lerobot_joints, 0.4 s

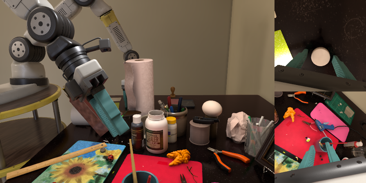R joints 2 37 -4 98 -25 11 -40, 771 -224 187, 57 -4 -82, 67 -56 49, 34. L joints 10 46 -20 106 13 27 51, 545 362 13, 0 0 -100, 100 -8 0, 76. Camera 963 -561 376, -38 89 -27, 92 38 -5
{"right_j1.pos": 1.8, "right_j2.pos": 36.5, "right_j3.pos": -4.5, "right_j4.pos": 97.9, "right_j5.pos": -24.9, "right_j6.pos": 10.6, "right_j7.pos": -39.6, "right_grip.pos": 31, "left_j1.pos": 9.9, "left_j2.pos": 45.8, "left_j3.pos": -19.9, "left_j4.pos": 105.7, "left_j5.pos": 12.9, "left_j6.pos": 26.9, "left_j7.pos": 50.7, "left_grip.pos": 69}

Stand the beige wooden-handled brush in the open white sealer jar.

{"right_j1.pos": -0.2, "right_j2.pos": 41.9, "right_j3.pos": -8.8, "right_j4.pos": 96.9, "right_j5.pos": -22.7, "right_j6.pos": 1.2, "right_j7.pos": -35.0, "right_grip.pos": 31, "left_j1.pos": 6.6, "left_j2.pos": 39.2, "left_j3.pos": -23.0, "left_j4.pos": 106.5, "left_j5.pos": 11.2, "left_j6.pos": 33.1, "left_j7.pos": 52.2, "left_grip.pos": 69}
